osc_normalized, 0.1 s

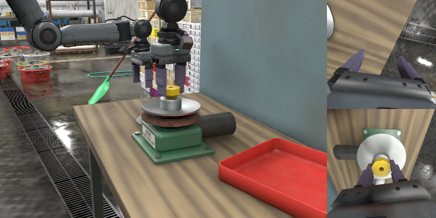R 393 -198 161, 0 0 -100, -100 -6 0, 47. L 540 240 80, 0 0 -100, 0 100 0, 94. Camera -78 -931 380, 50 81 -30, 85 -52 0

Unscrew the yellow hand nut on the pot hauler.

[0.000, 0.000, 0.000, 0.002, 0.000, 0.335, 0.21, 0.000, 0.000, 0.000, 0.000, 0.000, 0.000, -1.00]
